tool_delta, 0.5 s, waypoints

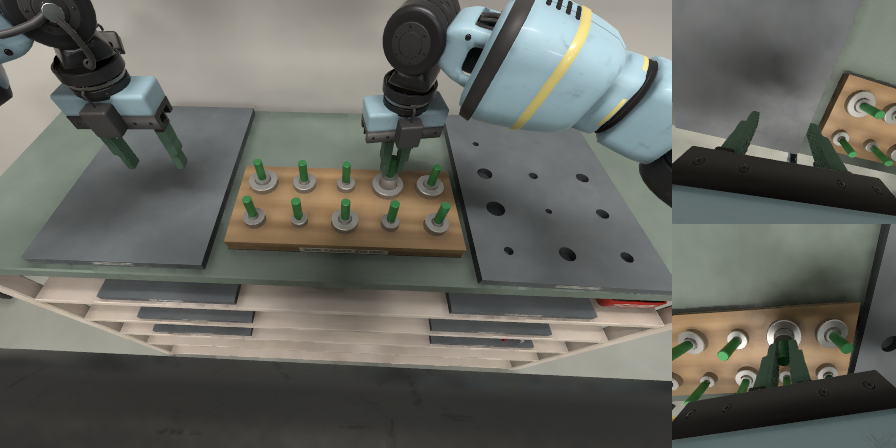R 96 354 360, 0 100 1, 99 0 12, 14. L -283 315 335, 0 100 0, 100 0 0, 67. Base. Head 3 56. Camera 437, 0 83 56, 100 0 0

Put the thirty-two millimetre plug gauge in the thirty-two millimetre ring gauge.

R500500517500500500486 L500500500 B500500500
